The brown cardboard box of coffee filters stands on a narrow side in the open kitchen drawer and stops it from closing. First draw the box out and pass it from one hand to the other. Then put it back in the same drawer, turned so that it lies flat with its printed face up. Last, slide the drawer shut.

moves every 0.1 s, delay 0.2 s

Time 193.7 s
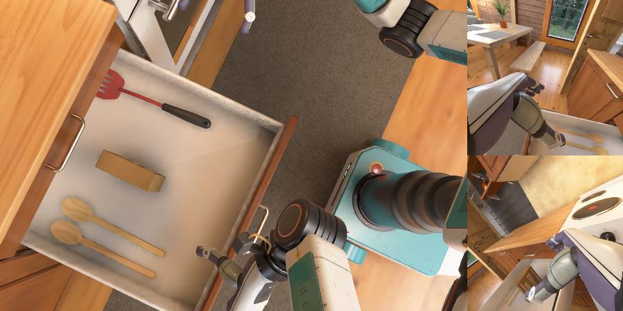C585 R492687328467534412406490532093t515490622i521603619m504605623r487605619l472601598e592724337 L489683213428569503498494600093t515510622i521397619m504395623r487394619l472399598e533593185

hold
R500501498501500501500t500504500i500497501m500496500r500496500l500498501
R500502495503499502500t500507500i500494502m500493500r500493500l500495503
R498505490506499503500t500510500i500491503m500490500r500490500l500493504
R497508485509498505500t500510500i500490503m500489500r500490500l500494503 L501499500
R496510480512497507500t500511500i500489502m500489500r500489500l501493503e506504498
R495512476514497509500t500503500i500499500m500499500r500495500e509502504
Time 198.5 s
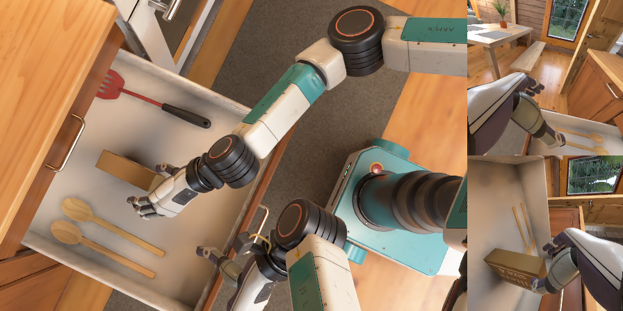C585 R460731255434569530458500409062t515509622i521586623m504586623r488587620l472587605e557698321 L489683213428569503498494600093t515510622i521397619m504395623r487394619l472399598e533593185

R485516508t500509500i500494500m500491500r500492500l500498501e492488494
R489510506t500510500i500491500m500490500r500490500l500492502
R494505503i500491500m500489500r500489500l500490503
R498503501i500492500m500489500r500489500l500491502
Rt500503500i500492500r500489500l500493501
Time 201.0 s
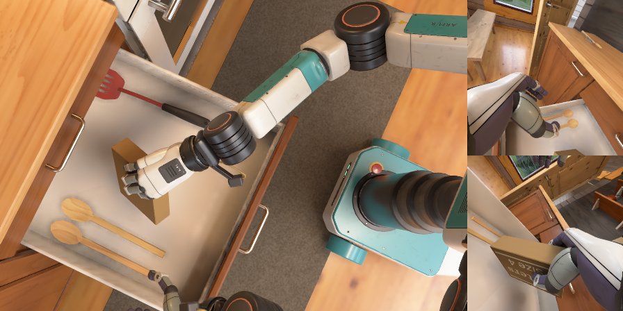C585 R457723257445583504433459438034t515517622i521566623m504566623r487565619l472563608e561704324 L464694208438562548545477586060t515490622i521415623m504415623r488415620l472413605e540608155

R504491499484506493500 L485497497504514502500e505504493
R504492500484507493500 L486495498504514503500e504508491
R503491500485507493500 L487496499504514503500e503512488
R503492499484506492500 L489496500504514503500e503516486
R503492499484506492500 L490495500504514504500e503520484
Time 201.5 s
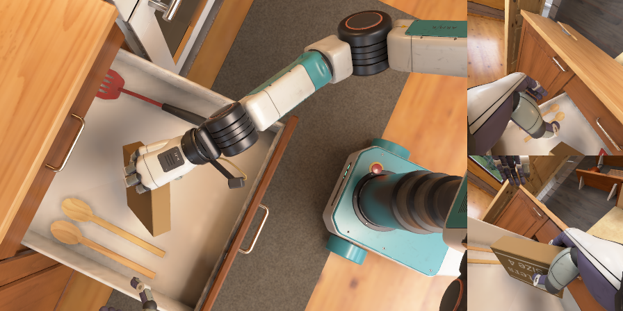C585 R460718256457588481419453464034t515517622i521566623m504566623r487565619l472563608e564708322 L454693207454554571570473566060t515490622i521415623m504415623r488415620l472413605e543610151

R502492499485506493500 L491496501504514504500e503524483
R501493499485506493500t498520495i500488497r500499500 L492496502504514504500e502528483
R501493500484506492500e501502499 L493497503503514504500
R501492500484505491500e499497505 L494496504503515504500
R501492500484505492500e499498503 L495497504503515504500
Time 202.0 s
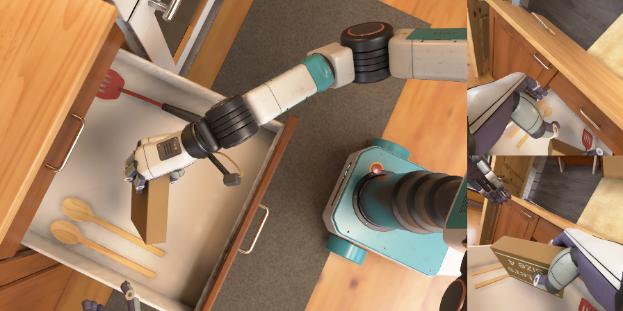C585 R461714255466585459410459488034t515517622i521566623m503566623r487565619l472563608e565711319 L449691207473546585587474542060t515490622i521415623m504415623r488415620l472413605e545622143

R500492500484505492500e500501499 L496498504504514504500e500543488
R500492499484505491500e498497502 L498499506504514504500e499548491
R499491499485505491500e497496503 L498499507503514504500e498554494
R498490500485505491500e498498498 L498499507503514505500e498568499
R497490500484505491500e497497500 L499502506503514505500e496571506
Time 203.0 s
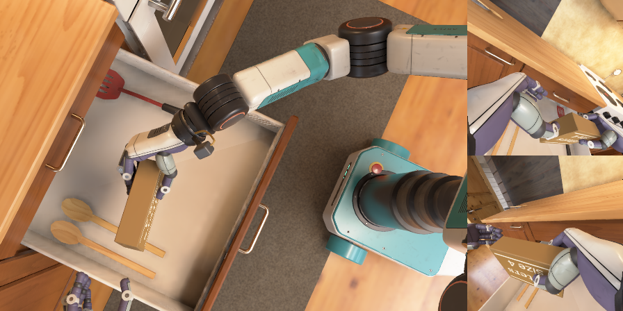C585 R460703253481556419402497521034t514516622i521566623m504566623r487566619l472564608e563707321 L448690214516534593598487487060t515490622i521415623m504415623r488415620l472413605e541676140

R498494500495501497500 L502501503501504501500
hold
R500499500
R500499500500500500500
hold
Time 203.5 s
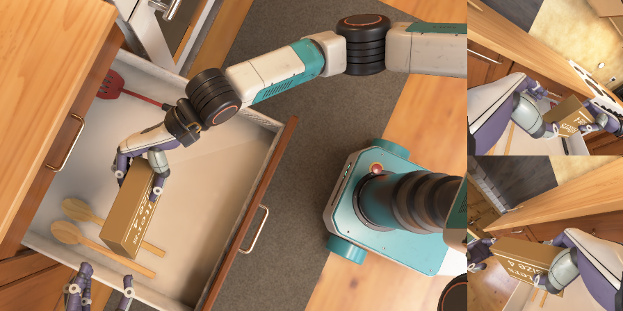C585 R458700252482546413403508524034t514516622i521566623m504566623r487566619l472564608e561705321 L448691216526532591597491476060t515490622i521415623m504415623r488415620l472413605e538683144

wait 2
R501499500t501521496i499489498r501498499l500499500
hold
R501499500
hold
Rr500499500
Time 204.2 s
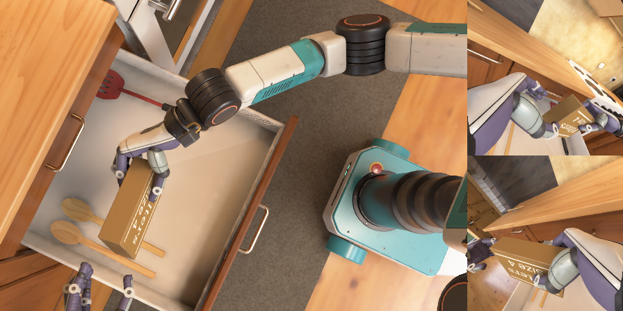C585 R458700252482546413403508524034t514517622i521566623m503566623r488565619l472564608e561705321 L448691216526532591597491476060t515490622i521415623m504415623r488415620l472413605e538682144

hold
L501499502
L501500507500501499500
L503503514501502498500
L505506521501503498500
L507507525501503499500t500497500i500505500m500503500r500503500l500501500
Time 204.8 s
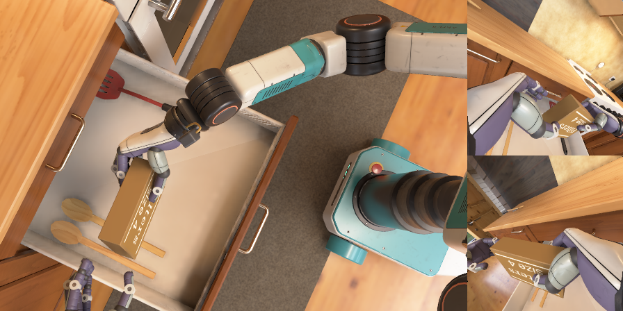C585 R458700252482546413403508524034t514517622i520566623m503566623r488566619l472564608e561705321 L449692219527532591596490475060t515490622i521415623m504415623r488415620l472413605e537683145

L507507524t500493500i500508500m500507500r500506500l500504501
L507506519t500490500i500511500m500510500r500509500l500507502
L505504512t500490500i500511500m500511500r500511500
L503501506i500511500m500511500r500511500l500507501
L501500502t500506500i500506500m500511500r500511500l500508501
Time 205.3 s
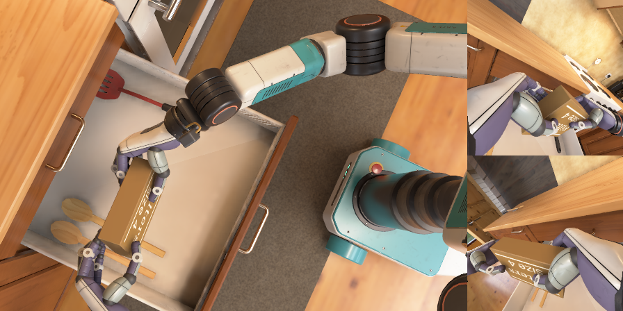C585 R458700252482546413403508524034t514517622i520566623m503566623r488566619l472564608e561705321 L452695230531530590595489472043t515482622i521425623m504423623r488422620l472418606e536687148

Lt500503500i500501500m500499500r500505500l500510501
Lt501493498i500503499m500498499
Lt501485496i500506498m500500498r500502499
Lt501481496i499511498m500506499r500505499l500504500
Lt501484496i499512498m500506499l500504500
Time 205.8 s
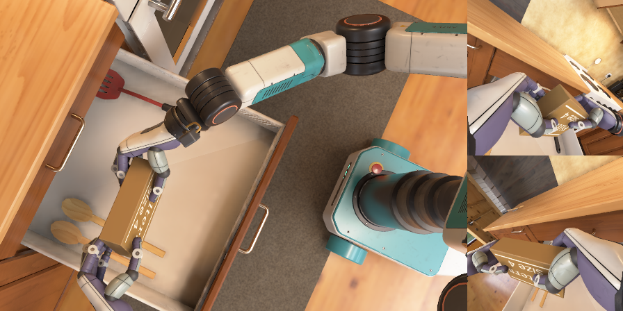C585 R458700252483546413403508524034t514516622i520566623m503566623r488566619l472564608e561705321 L452696231530530590595489472037t515482622i521431623m504429623r487431620l472430608e536687148

Li499512498l501502500
Lt501483496l501502500
Rt501510498i500494499m501498499r500499500 Li500511498r501505499l501503500
R500499501t501500500i500501500m499500500r500501500l499500500
Rt500499500m500501500l500501500
R501498502 Lt500482496l500501500
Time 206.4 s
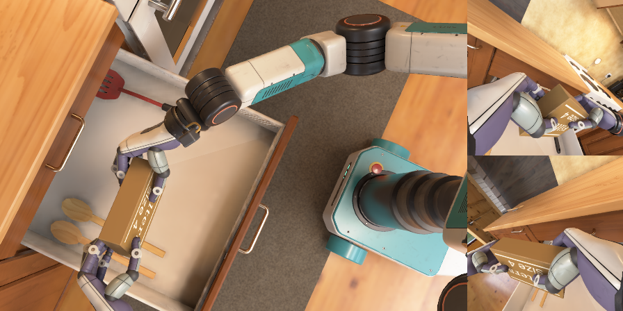C585 R458700252483546413403509524035t514516622i520566623m504566623r488566619l472564608e561705321 L452696231530530590595489472035t516482622i521432623m504432622r487433620l472433608e536687148

R502496506t499500500i500501500m500501500r500501500l501502500 L501500501
R503493512t500499500i500501500m500502500r500502500l500502500 L501501501500500499500
R505489520t500496500i500505500m500505500r500506500l500505500 L501504502500500497500
R507485529t501494499i500510500m500511500r500512500l500510499 L502510503499499495500
R509482535500501499500t501494499i500514499m500513500r500513500l500514498 L503517506498498493500
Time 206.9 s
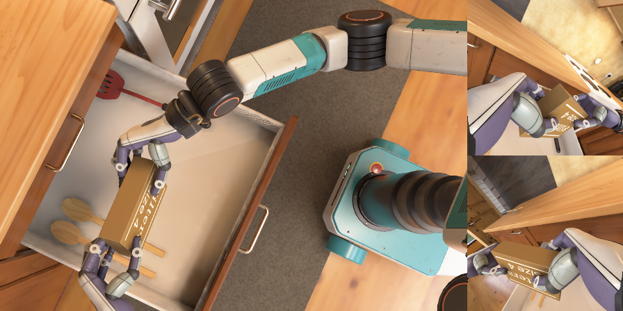C585 R459697256482545413403508524040t514513622i520568623m503568623r488568619l472566608e562704323 L452697232531530590595488472035t516482622i521432623m504432622r488433620l472434608e536687148

R512480537500503498500t500493500i500514500m501514500r500514500l500517497 L504522509497498490500
R518482533501506497500t500492500i501512499m501512500r500512500l501512497e512494529 L506526512497498486500
R525486526502510496500i501509499m500510500r500510500l500511497e516497529 L507529513496497484500t498482496
R533493515503512496500t500497500 L508529513494496484500
R539501504503512495500t500501500 L508526513494496484500
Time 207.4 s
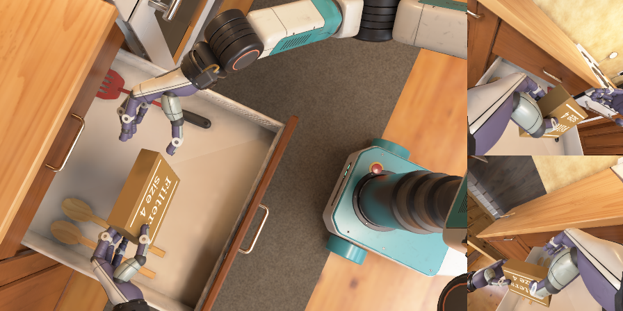C585 R466688275477547415406511532070t515503622i521588623m504587623r488587619l473586605e566702336 L455709237533528590592468476035t516482622i521432623m504432622r488433620l472434608e535688149

R543507495503512495500 L508524512494496483500
R544512489503512496500t500502500 L507523512493495483500
R544515485503511497500t500502500 L507521511492495483500
R543518483503510498500 L507520511492496484500
R541520482502510498500e514520489 L507519510493496484500
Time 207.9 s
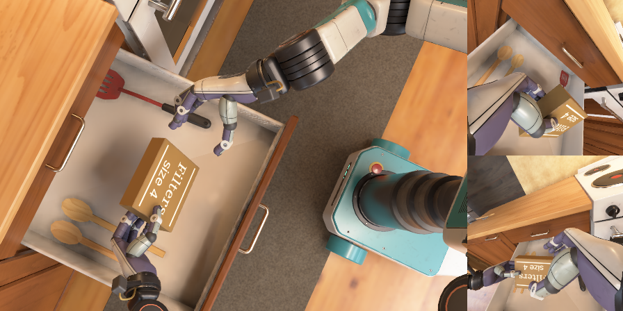C585 R488691275462554425417516554073t515503622i521591622m504591623r488591619l472591603e577709342 L459723244535528590577438489035t515482622i521433623m504432622r488433620l472434608e532688153

R540522481502510498500e513519487 L507518510493495484500
R539524481503510498500e513519483 L506517509492495484500
R539525481503510498500e514520480 L505517508491496484500
R538527482503510498500e515520479 L504517507491496484500
R537528483503511498500e516519478 L504517507491495484500
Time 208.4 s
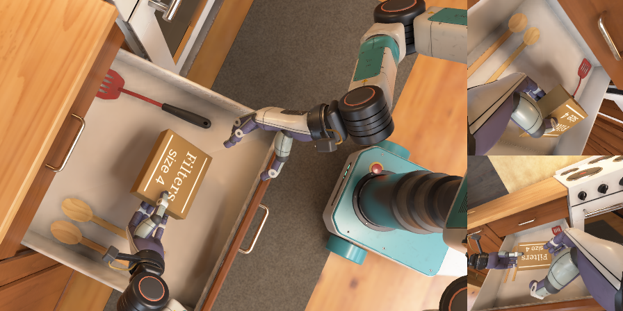C585 R510703267449559437430515570072t515504622i521591622m504591623r488591619l472591603e585720336 L462734249536529588554416506035t515482622i521433623m504432622r488433620l472434608e527690159

R536530485504512498500e518518478 L504516506492496485500
R534532487504512499500e520518479 L503515504492496486500
R532534490504513499500e524518479 L503514503492496487500
R530536493505514499500e536521472 L502511503493497489500
R527537495505515499500e550523466 L501508501495498492500
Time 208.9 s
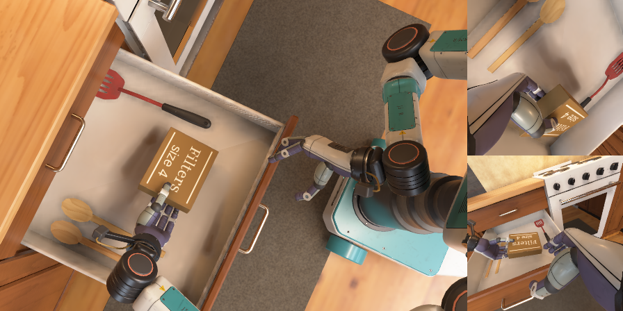C585 R529720260438564454449511585072t515504622i521591622m504591623r488591619l472591603e595731325 L464744252538533586526407524035t515482622i521433623m504432622r488433620l472434608e521692168

R524539499505516499500e557519465 L500505500497499495500
R520537503505516499500e554513469 L500502501499499497500
R516533506504514499500e546507472
R511525505504511499500e534503478
R507516504503507500500e521500486
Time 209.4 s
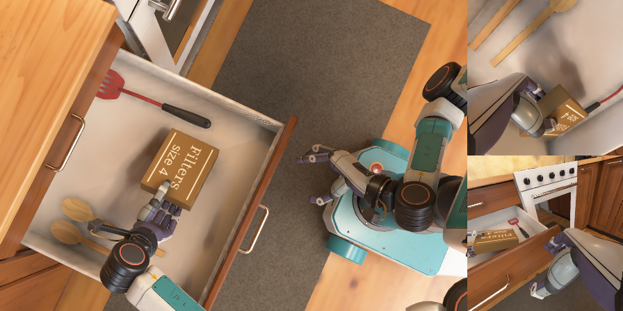C585 R541739260430568478473504596072t515504622i521591622m504591623r488591619l472591603e621741308 L465747253539534585514406531035t515482622i521433623m504432622r488433620l472434608e518693174

R503509503501504500500e511500493
hold
Lt497482496i500510498
hold
hold
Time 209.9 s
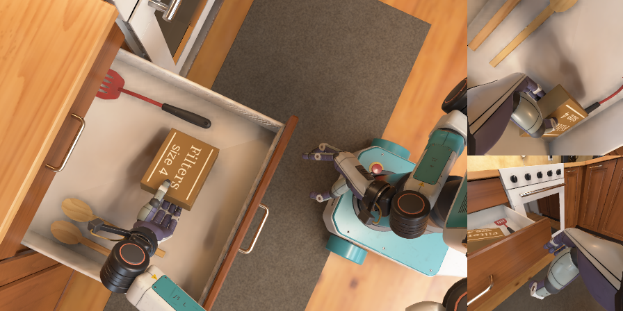C585 R545748262429569489485500599072t515504622i521591622m504591623r488591619l472591603e632742301 L465747253539534585514406531035t515482622i521433623m504432622r488433620l472434608e518693174

L500502499
L500505499
L500508500500501501500
L500510500499501501500t499486497i500507498r500503499l501500500
L501510501496500502500t500495500i500502500m500501500r500501500l501500500
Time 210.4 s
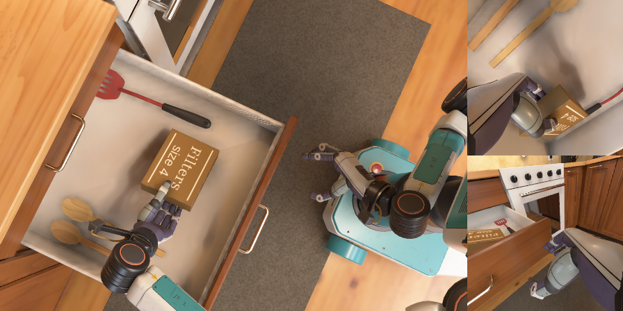C585 R545748262429570489485500599072t515504622i521591622m504591623r488591619l472591603e632742301 L464749252539534585514406531035t514482622i521433623m504432622r488433620l472433608e518693174

L502508503492500504500t500501500i500499500m500499500r500499500l499500500
L503507504488500505500l499499500
L503506505485500506500l499500500
L501504502485500506500l501501500
L499504499487499506500t500500499i500499500m500498500r500498500l501500500
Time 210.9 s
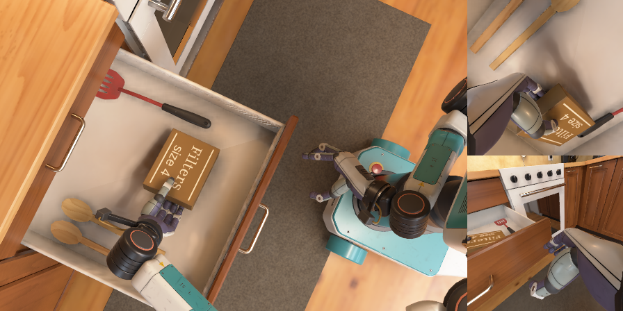C585 R545748262429569489485500599072t515504622i521591622m504591623r488591619l472591603e632742301 L465755253537549579521413544039t514485622i521431623m504431622r488432620l471430608e517693176

L498504494490499504500t500502499i500495500m500493500r500494500l501497500
L496501491493500503500t501504499i500488499m500488500r500487499l500494499
L495498489495500502500t501507499i499484499m500486500r501486499l501487498
L495493489496500502500t501501500i500493499m500495500r500490499l501491498
L496483491t500501500i500497500m500496500l500491498
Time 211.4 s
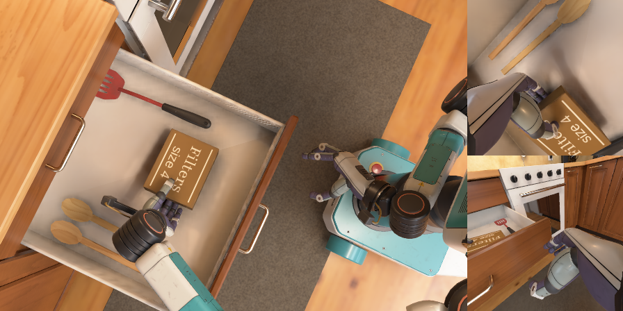C585 R545748262429570489485500599072t515504622i521591622m504591623r488591619l472591603e632742301 L464757250532566568527425560054t515490622i521421623m504422622r488422620l472426608e515691177

L498473494499501501500t500503500i500497500m500495500r500495500l499492498
L499465497500502502500t500507500i500495500m500491500r500494500l499491497
L499459498501503503500t500505501i500495500
L499456497502505504500
L498456496503507506500t500499500
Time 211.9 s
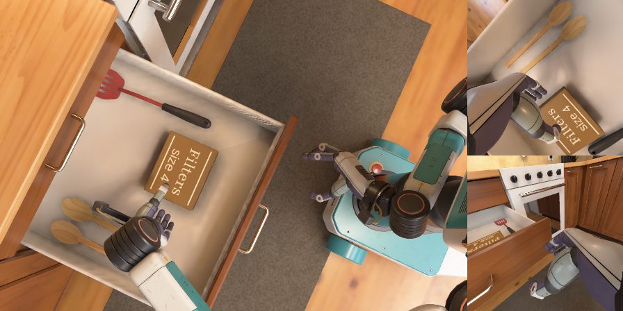C585 R545748262429569489485501599072t515504622i521591622m504591623r488591619l472591603e632742301 L462744247531569566531427561070t515496622i521411622m504411622r488410619l472410604e515686174

L493462488504509508500
L488469478505510509500
L483475470505510510500
L480479465505511510500
L479482465505511510500
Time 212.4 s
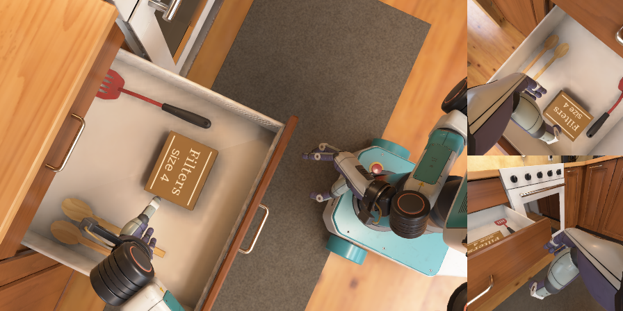C585 R545748262429569489485500599072t515504622i521591622m504591623r488591619l472591603e632742301 L458723239531569566550429550072t515496622i521409622m504409622r488409619l472409603e517677165

L481484467505509509500
L487488476503507507500
L492492485502505505500
L496496493
hold
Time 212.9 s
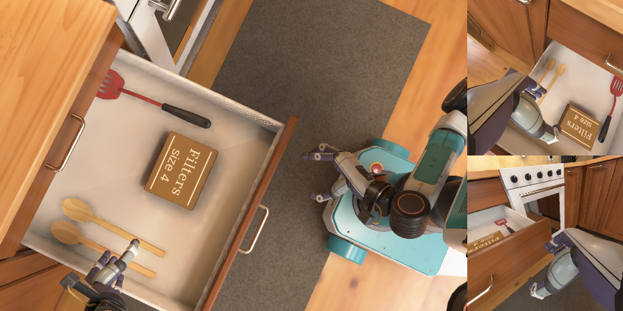C585 R545748262429569489485500599072t515504622i521591622m504591623r488591619l472591603e632742301 L448714223531569566569436534072t515496622i521409622m504409622r488409619l472408603e521672156

hold
hold
hold
hold
R497500502
R493500504
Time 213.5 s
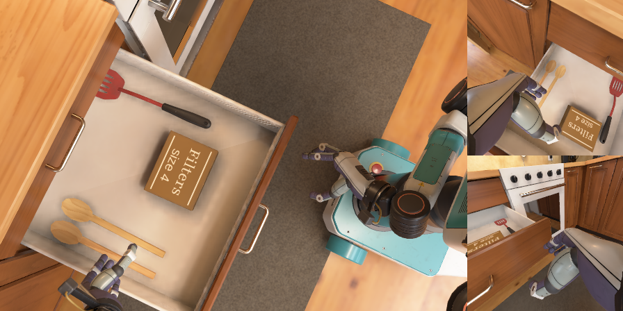C585 R545748262429570489485500599072t515504622i521591622m504591623r488591619l472591603e632742301 L448714222531569566570437533072t515496622i521409622m504409622r488409619l472408603e522672156

R487499506
R483499507501501500500
R480500509
R477499511e484500505
R474499513500500501500e482499507
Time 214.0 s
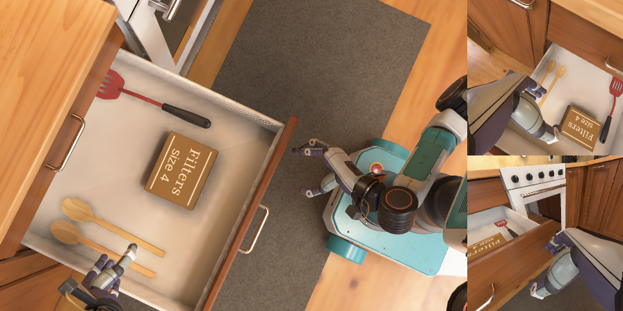C585 R538748265429570490486500599072t515504622i521591622m504591623r488591619l472591603e629742301 L448714222531569566570437533072t515496622i521409622m504409622r488409619l472408603e522672156

R469500514500500502500e481498507
R464500517500500502500e479498508
R460500519499499503500e477497509
R457500520499499503500i502503500e475496510 L500500500
R455500521500500503500e474494509
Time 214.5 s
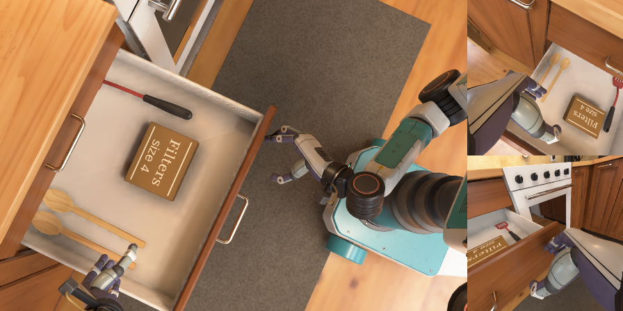C585 R521748273427568490486500599071t515504622i520589623m504591623r488591619l472591603e619741304 L448714222531569566570437533072t515496622i521409622m504409622r488409619l472408603e522672156

R455500522500500504500e474493509
R456500522499499504500e474493509
R456499521499499503500i503503500e474492508
R456499521500500503500i503504499e473490506
R456499521500500504500e473489506
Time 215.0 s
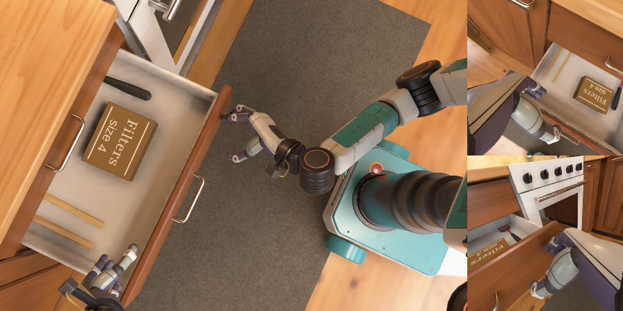C585 R497748284423563489486500599071t515504622i520589623m504591623r488591619l472591603e605738308 L448714222531569566570437533072t515496622i521409622m504409622r488409619l472408603e522672156

R456499521500499504500e473488505
R456499521500499503500e472486504
R457499521500500503500i502504499e471484503
R458500520499500503500i502505499e470482504
R459500519499499503500e468477510
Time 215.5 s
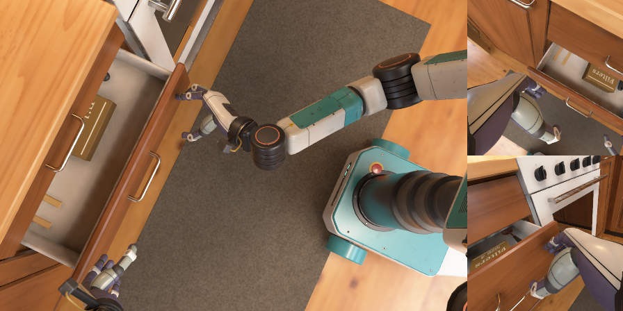C585 R472748296419558489486500599071t515504622i521590623m504591623r488591619l472591603e589731311 L448714222531569566570437533072t515496622i521409622m504409622r488409619l472408603e522672156

R463500518500499503500e467472514
R468500516e469471511
R474499514e474475506
R478499511500500500500e478479503
R483500508e482481501
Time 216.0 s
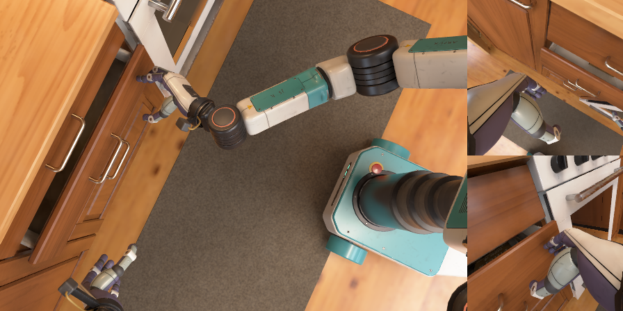C585 R451748305417554488486500599072t515504622i521591622m504591623r488591619l472591603e571718315 L448714222531569566570437533072t515496622i521409622m504409622r488409619l472408603e522672156

R486500507e485483500
R490500505i499500500e489487499
R493500503i499497501e492491498
R495499502i499497501e494493499
R496500501e495494500
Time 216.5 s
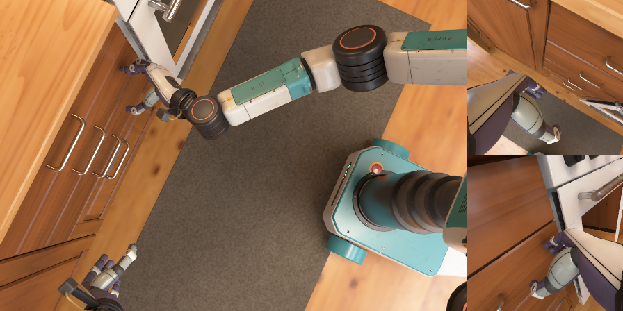C585 R443748309416554488486500599073t515504622i521593622m504591623r488591619l472591603e562708315 L448714222531569566570437533072t515496622i521409622m504409622r488409619l472408603e522672156

R499499499e498496504
R505498496499499498500t500498500i502503500m500501500r500502500l500502499e502500510
R514494492498499497500t500494500i503507499m500505500r500505500l500504498e508505516
R523491489498499496500t500491500i501509498m500508500r500506500l500506497
R530488487498499495500r500505500
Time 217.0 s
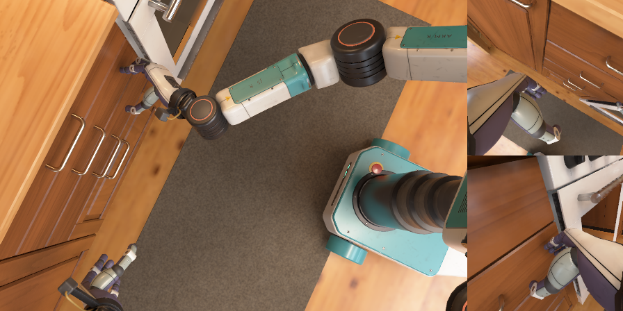C585 R444747309417555488487501599073t515503622i521592622m504592623r488592619l472592603e561706317 L447714222531569566570437533072t515496622i521409622m504409622r488409619l472408603e522672156

R532487485498499494500r500505500l500503498
R530488486498500494500e512506514
R525490488498500495500e508503510
R518493491498500497500l500499501
R511495494499500498500
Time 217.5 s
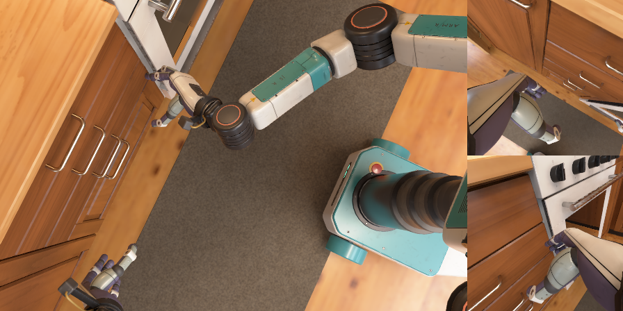C585 R460741302423562486486506599089t515495622i522599620m503599623r488600619l472598600e568710327 L448714222531568566570437533072t515496622i521409622m504409622r488409619l472408603e522672156

R506498498
R502499500l500501500
hold
hold
hold
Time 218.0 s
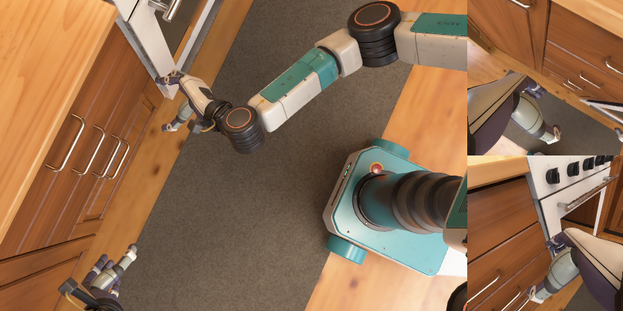C585 R464739300425564485486508599089t515495622i522599620m503599623r488601619l472597601e570712328 L448714222531569566570437533072t515496622i521409622m504409622r488409619l472408603e522672156

hold
hold
hold
hold
hold
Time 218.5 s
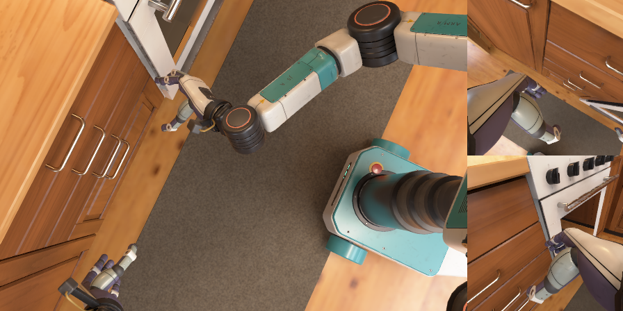C585 R464739300425564485486507599089t515495622i522599620m503599623r488601619l472598600e570712328 L448714222531569566570437533072t515496622i521409622m504409622r488409619l472408603e522672156

hold
hold
hold
hold
hold
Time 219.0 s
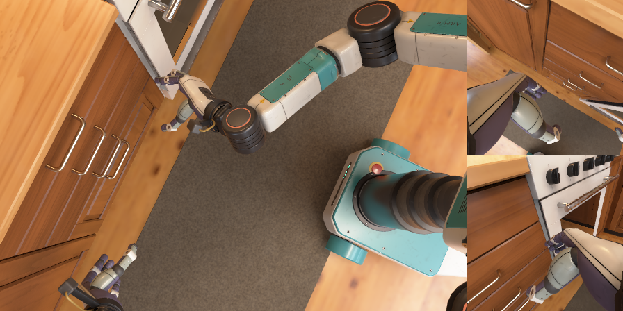C585 R464739300425564485486507599089t515495622i522599620m503599623r488601619l472598600e570712328 L448714222531569566570437533072t515496622i521409622m504409622r488409619l472408603e522672156

done
